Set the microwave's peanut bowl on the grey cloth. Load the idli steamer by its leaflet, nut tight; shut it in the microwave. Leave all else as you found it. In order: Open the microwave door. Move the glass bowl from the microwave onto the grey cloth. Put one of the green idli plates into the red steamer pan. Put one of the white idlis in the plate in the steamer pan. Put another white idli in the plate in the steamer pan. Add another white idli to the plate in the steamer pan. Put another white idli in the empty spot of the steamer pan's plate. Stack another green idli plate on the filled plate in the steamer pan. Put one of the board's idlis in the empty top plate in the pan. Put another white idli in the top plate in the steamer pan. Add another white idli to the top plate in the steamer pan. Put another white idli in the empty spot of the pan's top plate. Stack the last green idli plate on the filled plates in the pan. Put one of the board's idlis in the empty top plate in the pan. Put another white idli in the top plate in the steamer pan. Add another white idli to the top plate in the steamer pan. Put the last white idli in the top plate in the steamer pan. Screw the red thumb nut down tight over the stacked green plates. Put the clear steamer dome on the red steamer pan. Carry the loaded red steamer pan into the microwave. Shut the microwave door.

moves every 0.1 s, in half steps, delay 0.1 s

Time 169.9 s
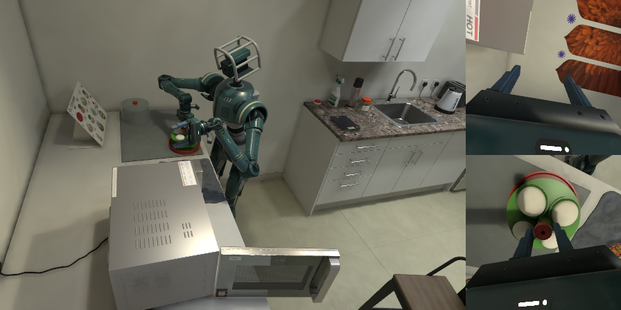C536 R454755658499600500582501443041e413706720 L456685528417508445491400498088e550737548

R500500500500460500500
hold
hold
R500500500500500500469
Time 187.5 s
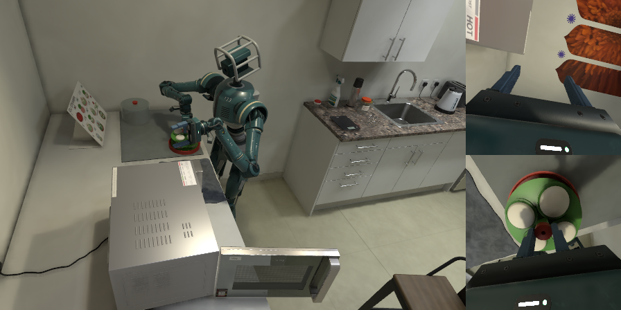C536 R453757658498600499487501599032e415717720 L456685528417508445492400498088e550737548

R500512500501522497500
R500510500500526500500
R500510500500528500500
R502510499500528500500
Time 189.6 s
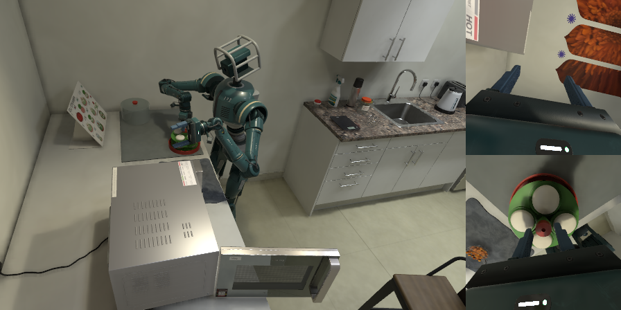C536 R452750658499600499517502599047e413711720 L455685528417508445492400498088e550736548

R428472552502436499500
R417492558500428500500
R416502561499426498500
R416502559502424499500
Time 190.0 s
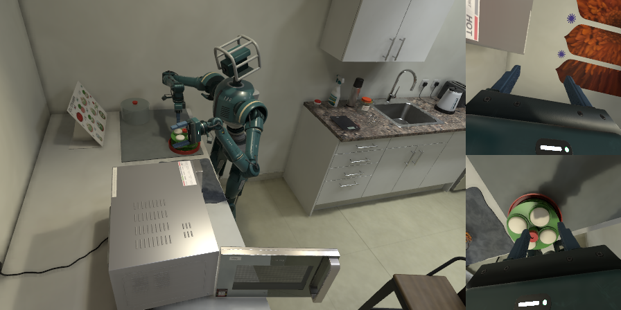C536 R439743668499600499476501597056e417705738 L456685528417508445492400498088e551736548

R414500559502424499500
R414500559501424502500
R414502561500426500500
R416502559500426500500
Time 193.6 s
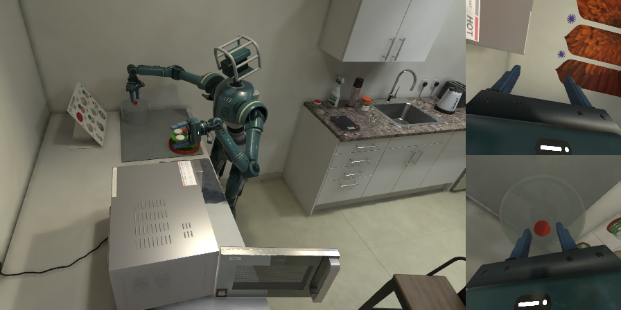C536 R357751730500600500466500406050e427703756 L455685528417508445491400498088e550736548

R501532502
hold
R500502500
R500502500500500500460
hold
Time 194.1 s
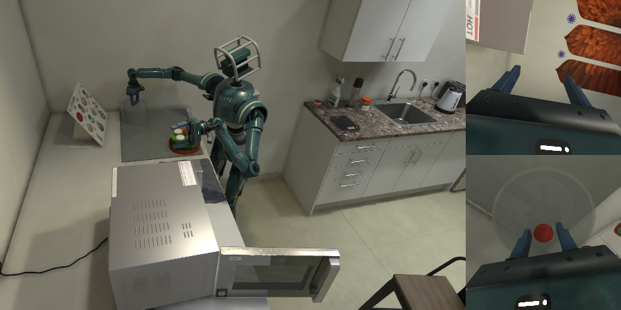C536 R358755730500600500466500406049e428704756 L456685528417508445492400498088e550736548

hold
hold
hold
hold
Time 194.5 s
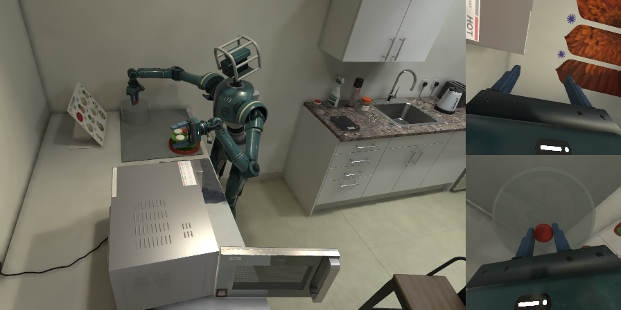C536 R357755730500600500466500406035e428704756 L456685528417508445492400498088e550736548

R502496499
R507470495
R515440488
R534426472
R556426457
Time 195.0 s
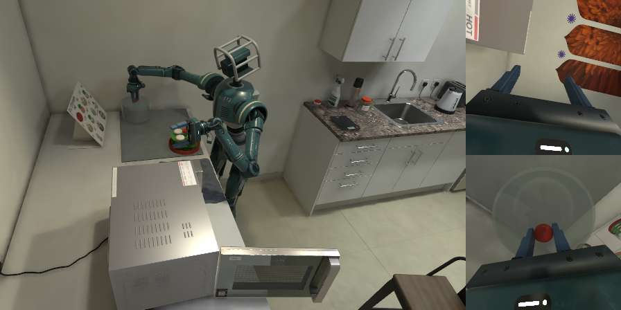C536 R361745727500600500466500406035e429702758 L455685528417508445491400498088e550736548

R567428450
R567428450
R568432450
R571438446
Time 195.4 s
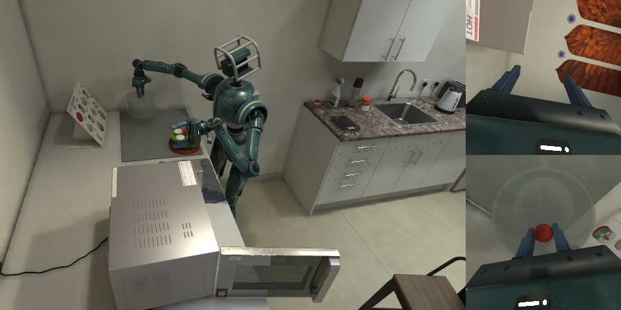C536 R373732718500600500466500406035e431700761 L456685528417508445492400498088e550736548

R577448444
R582460440
R585476437e497492497
R588488434e493492492 Le503498501
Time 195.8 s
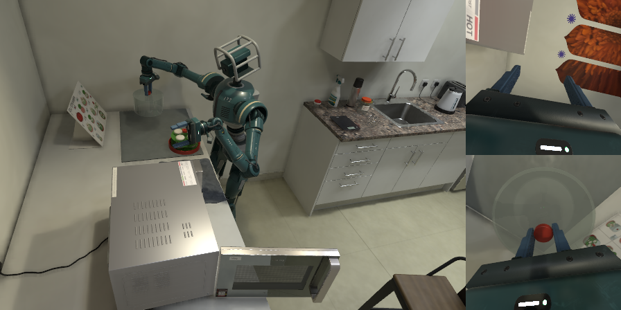C536 R390723706499600501466500406035e431698761 L456685528417508445491400498088e550736548

R588494434
R590498435
R590498435
R590500435
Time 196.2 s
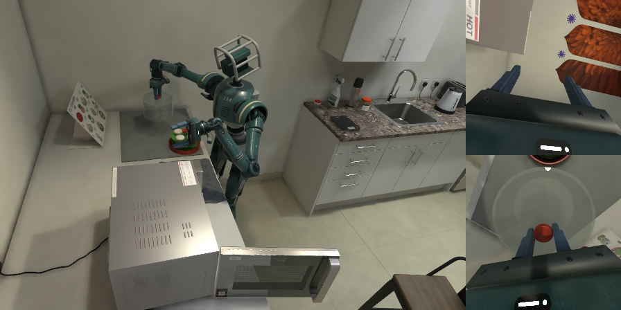C536 R408722693499600501466500406035e429698758 L455685528417508445492400498088e551736548

R588500434e469494454 Le499500498
R588498434e469482448
R590498433e468468440
R590498435e469464431
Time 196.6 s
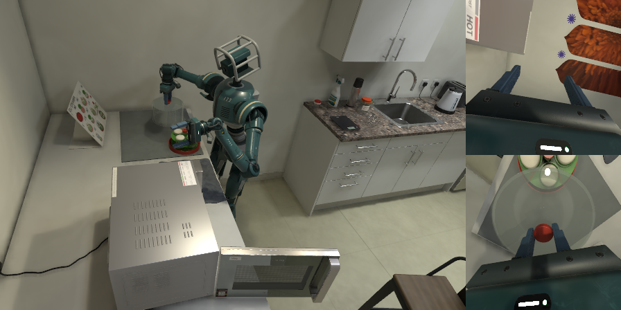C536 R426722679499600500466500406035e422696749 L455685528417508445491400498088e551736548

R590500435
R590500435
R589498435
R584498439
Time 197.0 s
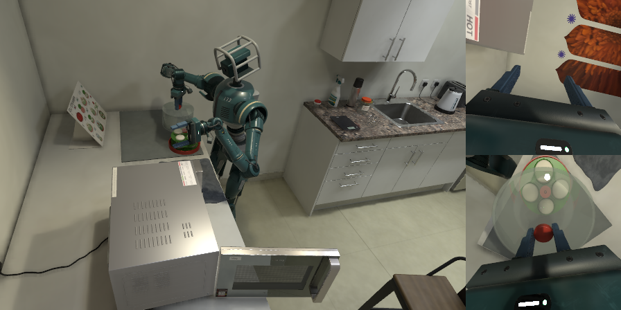C536 R447722663499600500466500406035e414689726 L455685528417508445491400498088e550736548

R554500462
R520500486
R502500499
hold
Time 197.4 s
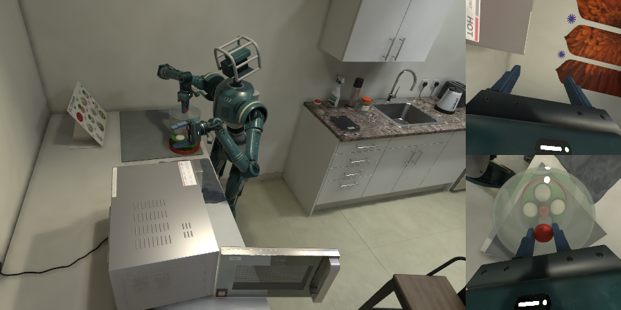C536 R454722658500600500466500406035e413687717 L455685529417508445491400498088e550736548

hold
hold
R499528498
R499558498e498526505
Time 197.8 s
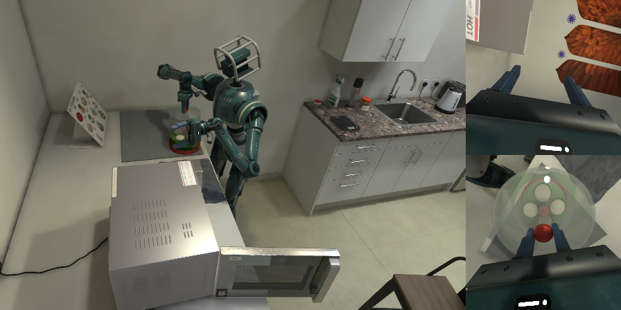C536 R454722658500600500466500406035e413687718 L456685528417508445492400498088e550736548

R499566498e497532508
R500556500e498526507
R502550499
R502548499
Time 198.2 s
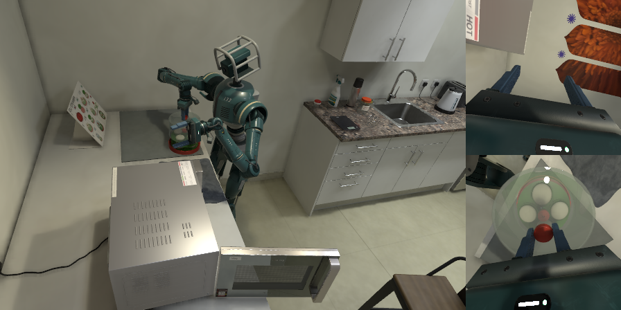C536 R454737658500600500466500406035e412695719 L456685528417508445491400498088e550737548

R500546500
R501542502
R501526502
hold
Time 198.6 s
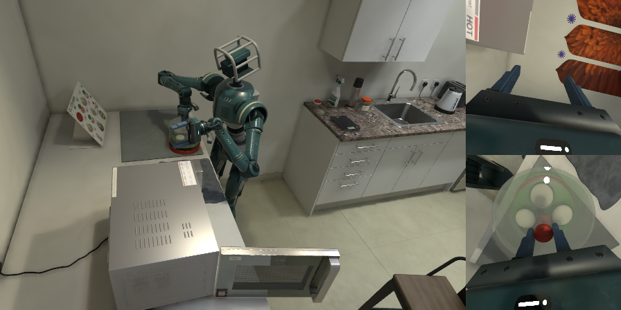C536 R454745658500600500466500406035e412699719 L456685528417508445491400498088e550736548

R500500500
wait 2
R500502500
R501506497
R501508497
R501510497
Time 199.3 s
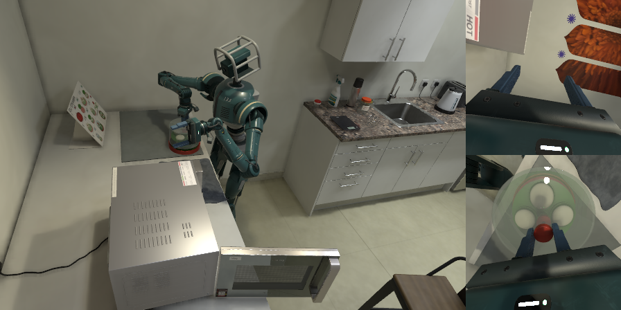C536 R454746657500600500466500406035e412700719 L456685528417508445492400498088e550737548

R502510499
R502510499
R500510500
R500510500
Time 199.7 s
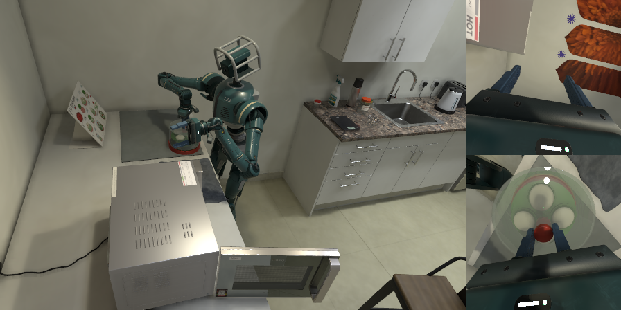C536 R454749657500600500466500406035e412702719 L456685528417508445492400498088e550737548

R500510500
R500510500
R500510500
R500510500
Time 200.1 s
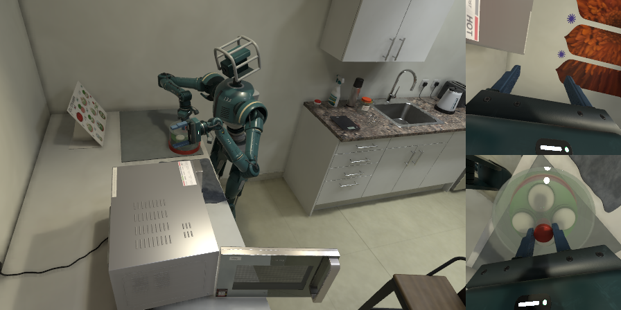C536 R454751657500600500466500406035e412703719 L456685528417508445492400498088e550737548

R500498500
hold
R500500500
hold
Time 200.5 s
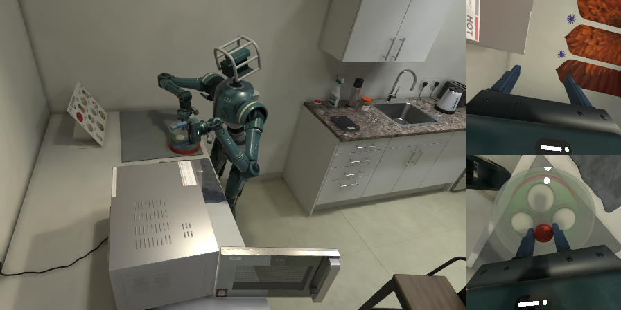C536 R454751657500600500466500406035e412703719 L455685528417508445491400498088e550737548

hold
hold
R500500500500500500519
hold
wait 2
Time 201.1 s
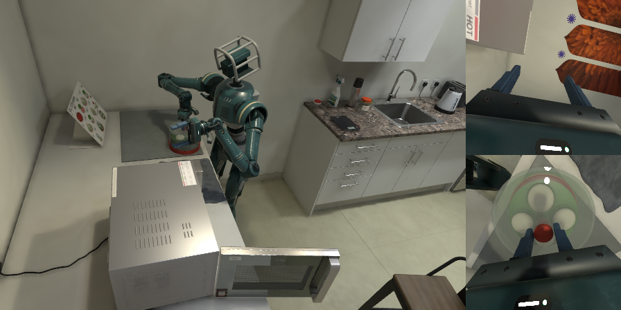C536 R454751657500600500466500406049e412703719 L456685528417508445492400498088e550737548

R500498500
R500478500
R500456500
R500446500
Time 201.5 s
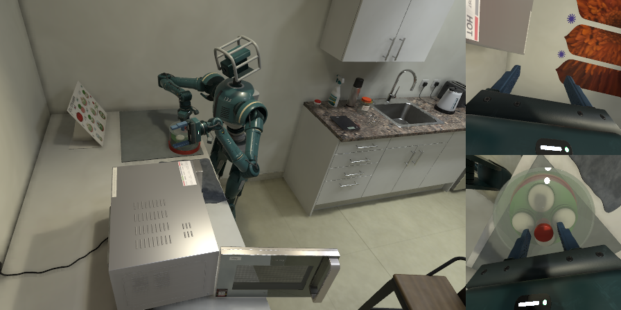C536 R454750657500600500466500406054e412702719 L456685528417508445491400498088e550737548

R500446500
R498464501
hold
R500500500
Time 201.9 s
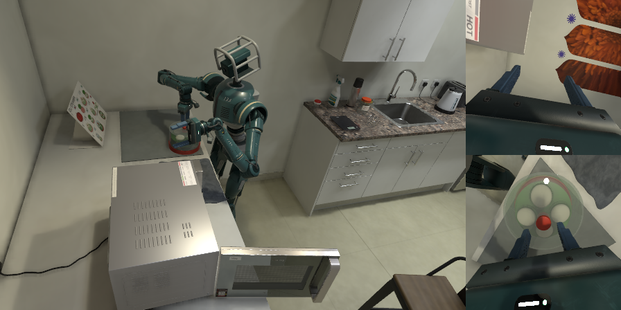C536 R454739657500600500466500406054e412697718 L456685528417508445492400498088e550737548

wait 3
B499500498
B494502490
B487505479
B479508467
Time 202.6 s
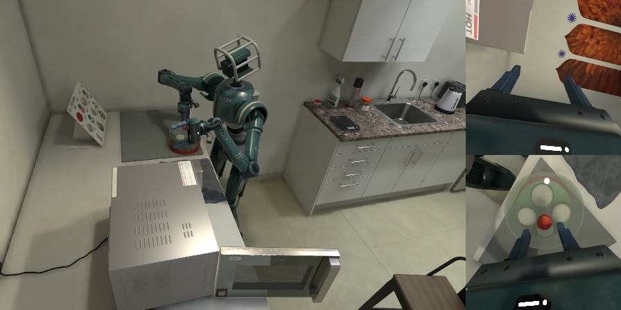C536 R454739658500600500465500406054e413697720 L455686529416509446491400498088e550737548

B472510455
B466513445
B461515437
B457517431
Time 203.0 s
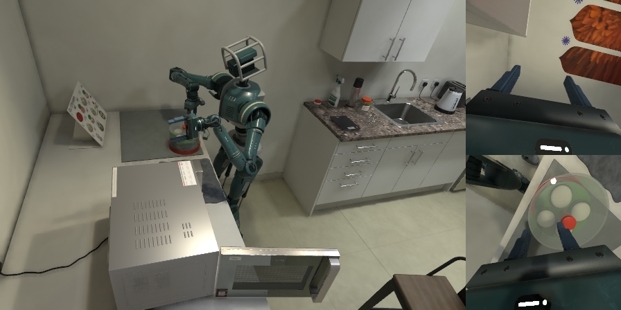C536 R465739671500600500454500411054e432697737 L449685543410509456491400499088e546737549

B455518426
B453520422
B452520420
B452520421
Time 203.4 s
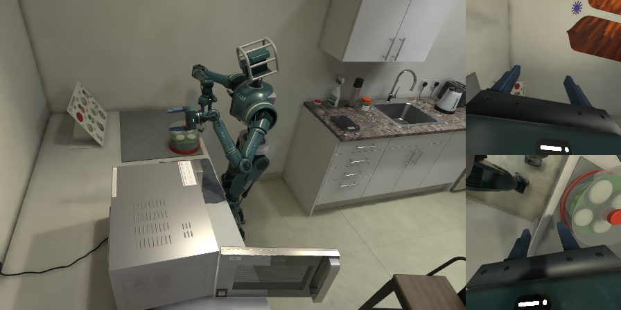C536 R487739689500600500436500423054e469697760 L444685567403508477491400501088e540737553

B454519424
B457518429
B461516435
B465514443
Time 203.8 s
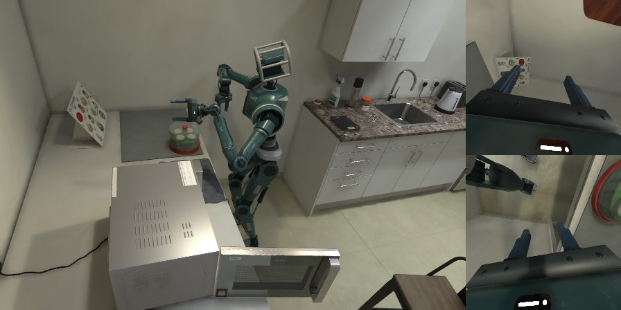C536 R514739702499600500420499440054e512697776 L445685593400508499492400503088e534737557

B470511452
B477508463
B484505474
B492503486
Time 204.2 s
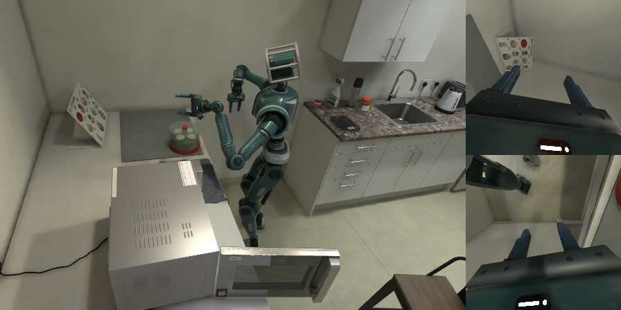C536 R534739707499600500412499453054e545697781 L449685611401508515492400504088e531737562

hold
hold
hold
hold
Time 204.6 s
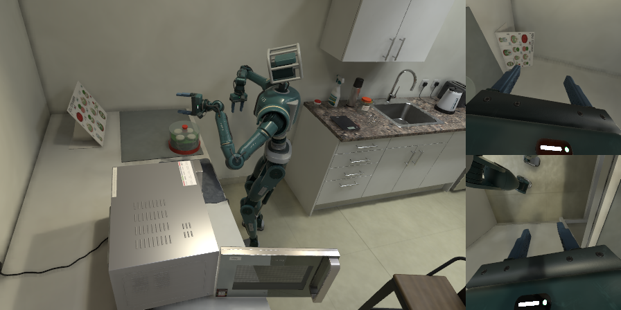C536 R535739708500600500411500454054e546697781 L448685612402508516492400504088e531737562

hold
hold
hold
R488504502508470505534 L505552509501522497500
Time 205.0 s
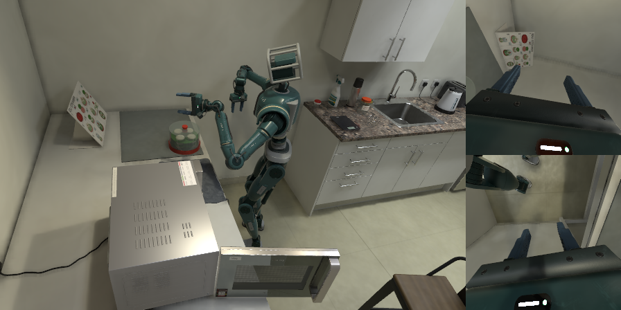C536 R535739708500600500411500454054e547697781 L449685612402508516492400504088e531737562

R475510503516438513500 L515604518502540495500
R463514499520424518500 L518628514503538497500
R454518498519424521500 L518624512503526501500e597538473
R444524500519426522500 L514626514503514503500e585542493
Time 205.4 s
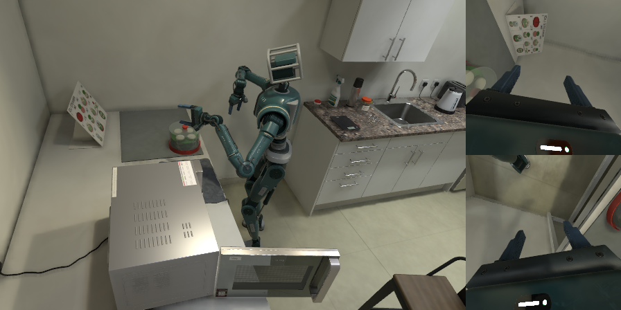C536 R530741708488599509438500421081e543697778 L452706615408510538491401505088e546743555

R437526497519428527500 L514626514501506504500
R432528492522428528500 L517626515
R432528490524428529500e493500494 L517624517499498503500
R433528488527428530500 L519624521499492503500
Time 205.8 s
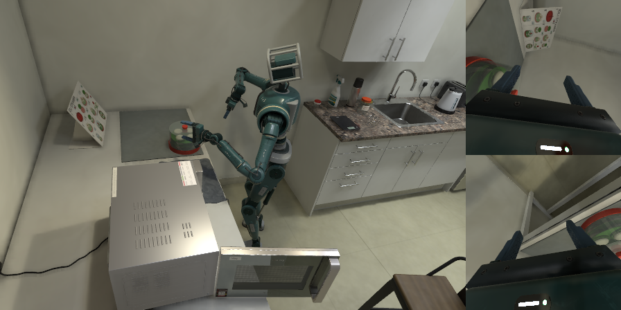C536 R516747707464593512486508401088e541699775 L455733618410508542494400504088e562753556

R432526486531430531500 L519626521500486500500
R433528483536434531500 L518626519499478496500
R434528481540438532500 L517618515496474495500
R437528477545444532500 L512574508498482494500
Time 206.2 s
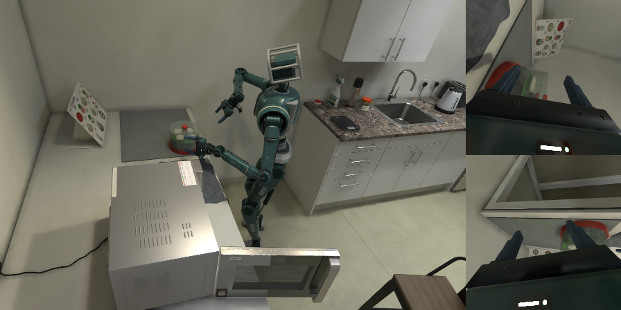C536 R502753704440579510530534411088e539699773 L459759622405508531493400504088e578768574

R438528473549448537500 L505526502
R437530465550456541500 L499502498500498500500
R437530460553464544500
R440528457558474548500
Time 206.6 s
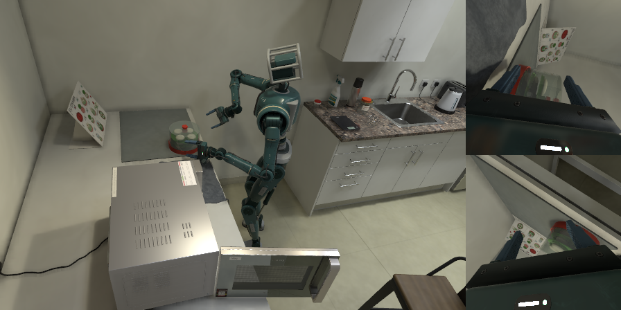C536 R486760697415552512540576449088e529701759 L460765623404510525491400505088e584773586

R445526453560482550500
R450524449563488546500
R457520450561494541500
R476510466538498526500
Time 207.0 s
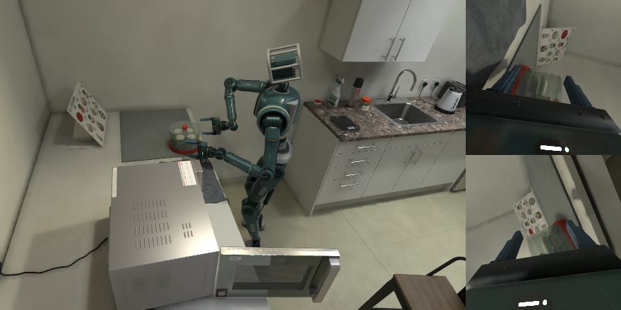C536 R476765688403519518517598489088e522707740 L460765623404510525491400505088e584773586

hold
R500500500
hold
R498500501500500500500
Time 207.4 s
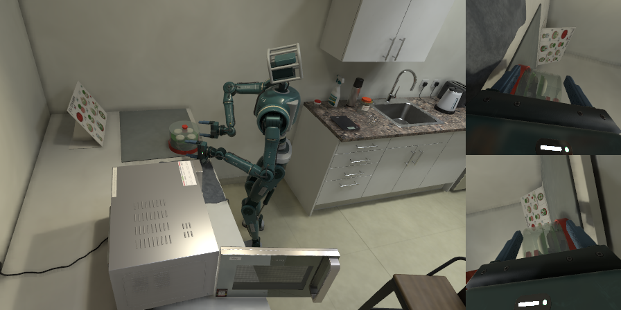C536 R474766685402510519510600500088e521710730 L460765623404510525491400505088e583773586

hold
hold
hold
R477504502 L480506508
R453506506e502506512 L458512519
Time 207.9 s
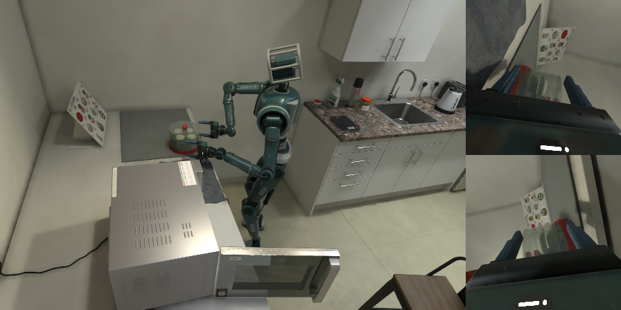C536 R474766685402509519510600500088e521710730 L460765623404510525491400505088e583773586

R442508510e505516517 L449514524
R446510510e504512516 L450514521
R454508503 L460510520
R461504498 L468506517
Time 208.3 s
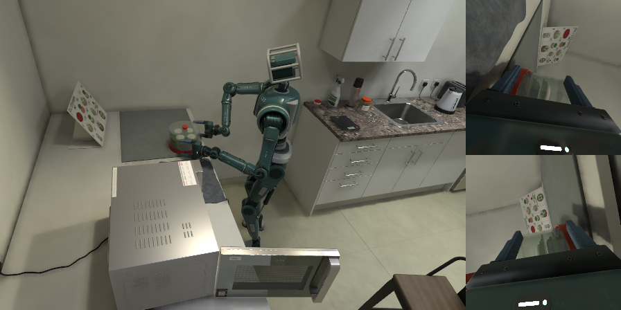C536 R462767688402509520510600500088e521713732 L449768628404509525491400505088e573774592

R469504497 L474506515
R475504497 L480504514
R486504497 L488502509
R495502498
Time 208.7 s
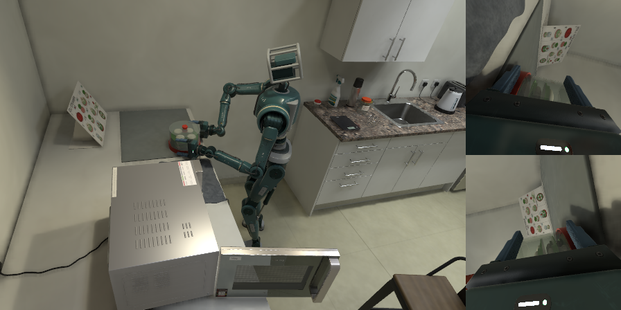C536 R456768687402509519510600500088e521713731 L445769630404509525491400505088e569774595

hold
hold
R499500498 L501500504
R497500493 L502500510
R498500488 L503500514
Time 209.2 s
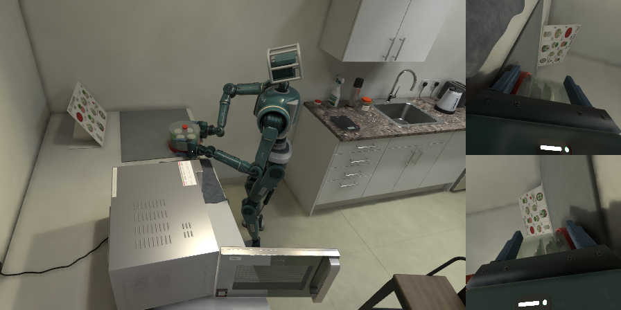C536 R455768687402509519510600500088e521713730 L444769631404510525491400505088e568774596

R499500486 L503500518
R498500479 L504500522
R496500474 L506500526
R497500471496496500500 L505500530
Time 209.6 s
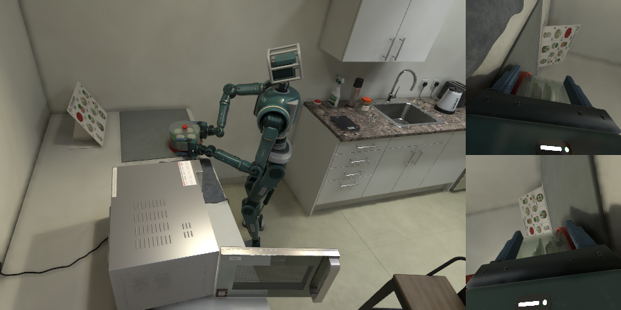C536 R455768686403509522510599502087e521714729 L444769631403510523492401507088e569775598

R498500468 L506500532
L506500532
hold
hold
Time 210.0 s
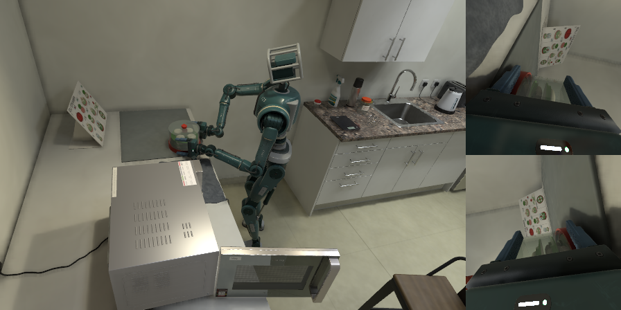C536 R455768686403510523511599503087e521714728 L444769632403510522492401508088e569775600

R500494466 L506494532
R500486466 L507486534
R500470466 L507470534
R503452464 L507450534
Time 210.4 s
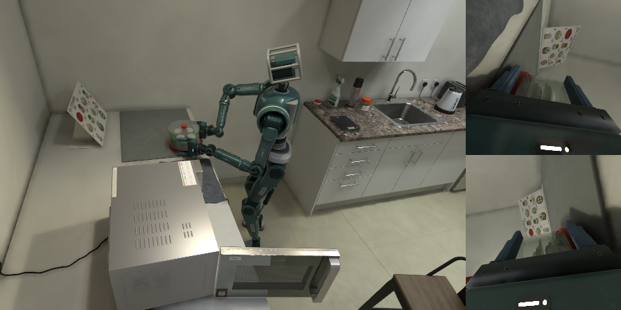C536 R454767687403510524511599503088e521713729 L444768632403511522490401508089e569775600

R511440461 L514438531
R518438459 L524438529
R528440457 L534444527
R538448455 L544450524
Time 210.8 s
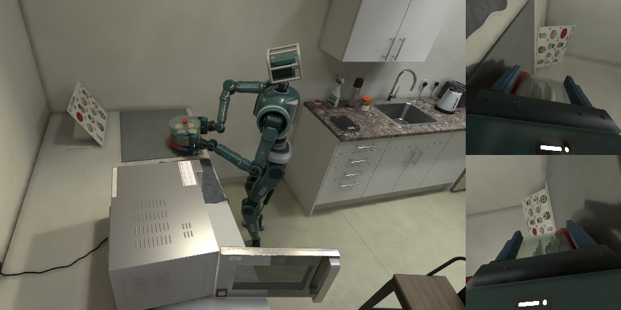C536 R457758686403510524511599503088e520707731 L446758631403511521490401508089e568775599

R546452452 L551454521
R548454451 L553454520
R538464455 L544462524
R519476460
